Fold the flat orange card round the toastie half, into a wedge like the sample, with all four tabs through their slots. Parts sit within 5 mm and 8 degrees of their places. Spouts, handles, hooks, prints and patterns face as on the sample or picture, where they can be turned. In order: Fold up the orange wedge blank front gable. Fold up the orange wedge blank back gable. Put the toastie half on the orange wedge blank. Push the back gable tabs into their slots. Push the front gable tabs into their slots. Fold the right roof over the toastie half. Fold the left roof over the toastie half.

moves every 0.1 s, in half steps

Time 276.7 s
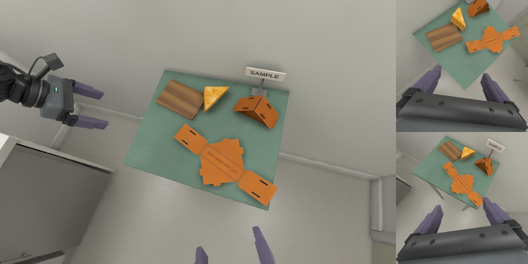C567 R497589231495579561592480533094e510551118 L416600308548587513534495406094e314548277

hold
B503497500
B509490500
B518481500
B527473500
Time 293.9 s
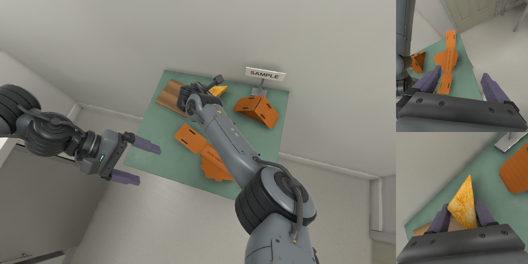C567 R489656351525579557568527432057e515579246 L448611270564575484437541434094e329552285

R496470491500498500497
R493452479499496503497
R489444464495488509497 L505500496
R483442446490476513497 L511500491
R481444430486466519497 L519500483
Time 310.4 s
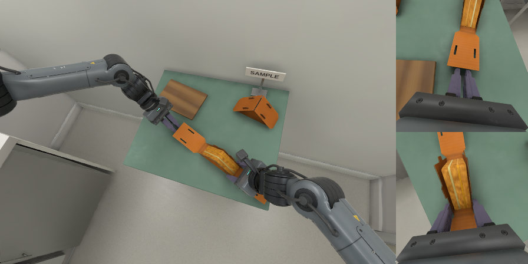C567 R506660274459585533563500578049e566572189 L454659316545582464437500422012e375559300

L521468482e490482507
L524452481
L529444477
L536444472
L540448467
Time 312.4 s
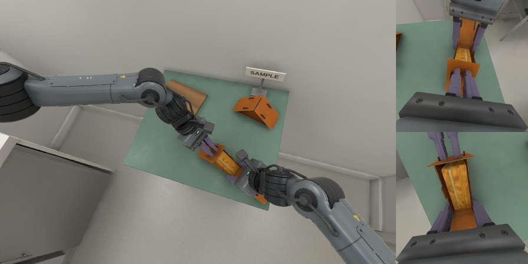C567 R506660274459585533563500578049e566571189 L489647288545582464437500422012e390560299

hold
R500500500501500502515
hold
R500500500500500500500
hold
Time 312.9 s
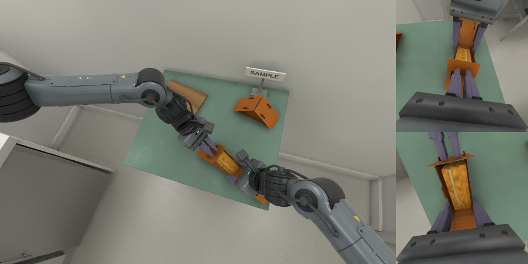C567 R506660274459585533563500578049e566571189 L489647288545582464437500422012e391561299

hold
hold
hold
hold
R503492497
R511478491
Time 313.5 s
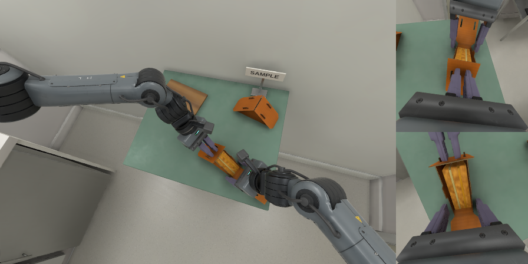C567 R507658273459585533563500578064e566571188 L489648288545582464437500422012e391561299

R527464477
R545452463
R564452451502500504460
R579464440502498506460
R584484433503498503460
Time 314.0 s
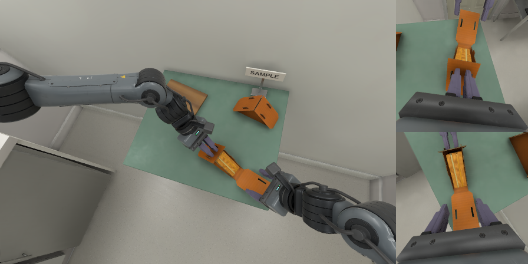C567 R521648262457584534563500578064e575555177 L489648288545582464437500422012e391561299

R583506434503500503500
R568528445503500503500
R546546465502500504460
R521550484501500502473 L500500500
R502544499
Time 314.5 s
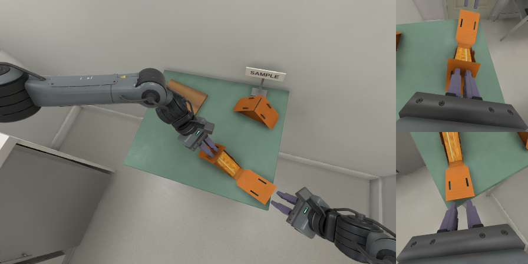C567 R536657250455582536562500578016e577548170 L489648288545582464437500422012e391561299

R488530507
R482510514
R479486518
R478464520
R474450520
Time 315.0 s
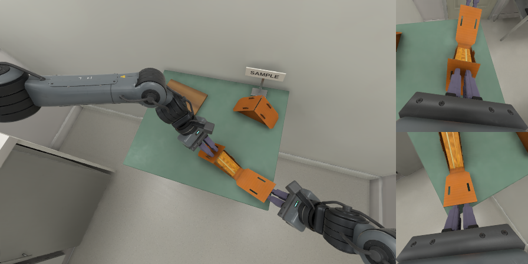C567 R531654254455582536563500578012e576551172 L489647288545582464437500422012e391560299

R471444523
R464444528501500502500
R456450534502500504500
R449460539502500504500
R446470545503500503500
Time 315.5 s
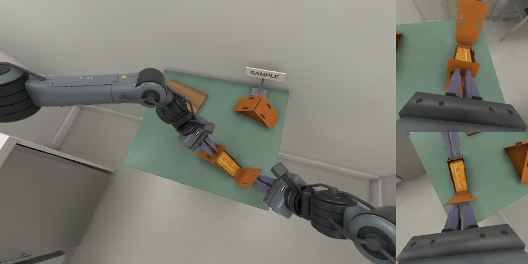C567 R519641264454581537563500578012e577551175 L489647288545582464437500422012e391561299

R444482546503500503500
R441494545
R445504544501500502500
R451512538502498504500
R461518530
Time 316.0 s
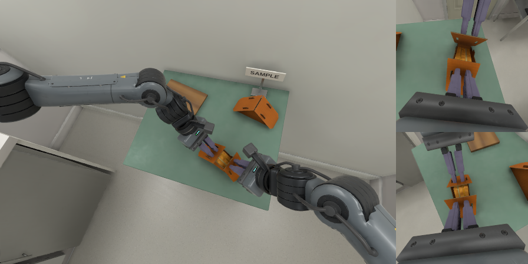C567 R504641275451579538562500578012e572563185 L489648288545582464437500422012e391561299

R471520523
R480520515
R487520510
R491518508
R492516508
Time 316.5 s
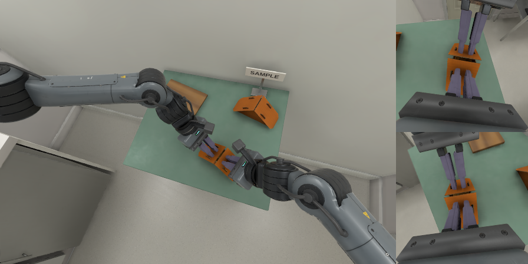C567 R500647279451579538562500579012e567569190 L489648288545582464437500422012e391561299

R495512504
R496506502
hold
hold
R504494494500502500540 L493490505500500500540
R512480488500502500540 L485474511500500500540
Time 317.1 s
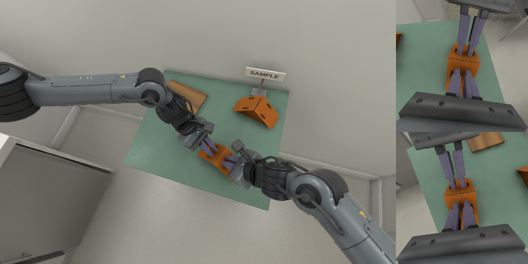C567 R500647279452579538562500578012e567570189 L488647288545582464437500422012e390560299

R526458480500500500540 L476456519500500500540
R536442473500498500540 L468442527500500500540
R541434469500500500540 L465432530498500501540
R540434467500500500540 L461430532498500501540
R535442470500500500540 L466438528500500500537
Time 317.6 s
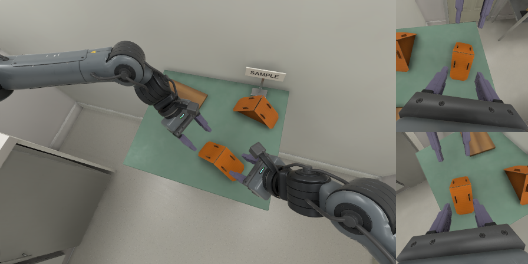C567 R509632272452579539562500578058e575556181 L479630295545582464437500422072e379551304

R529452477500500500536 L474452520
R518470486 L483470512
R508486494 L493486505
L496496502
hold
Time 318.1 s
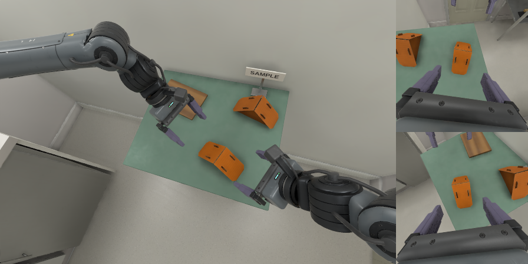C567 R513624268452579539563500578094e578547177 L475623298545582464437500422094e375547305

hold
hold
hold
hold
hold
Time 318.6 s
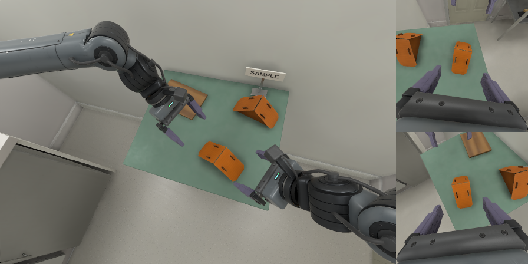C567 R513624268452579539562500578094e578548177 L475623298545582464437500422094e375547305

hold
hold
hold
hold
hold
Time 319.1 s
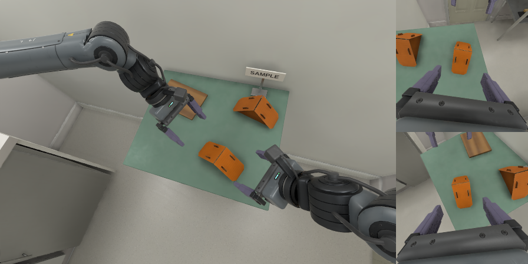C567 R513624268452579539562500578094e578548177 L475623298545582464437500422094e375547305

done
